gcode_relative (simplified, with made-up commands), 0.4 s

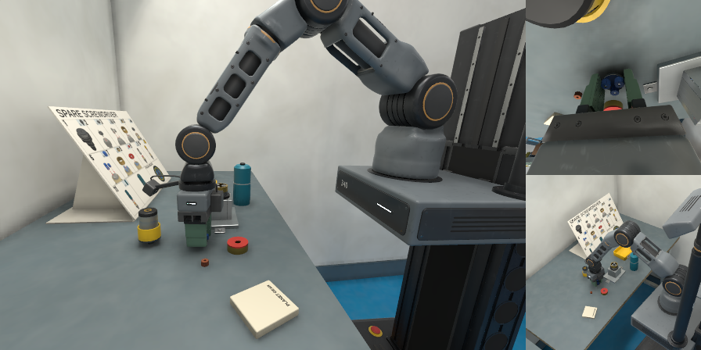R 536 62 21, -1 0 -100, -9 -100 0, 33. Base. Camera 469 522 259, -12 -97 -23, -99 12 4

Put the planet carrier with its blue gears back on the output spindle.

G91 G1 X0.0 Y-0.6 Z-0.1 A0.0 B0.0 C0.0 S29.2
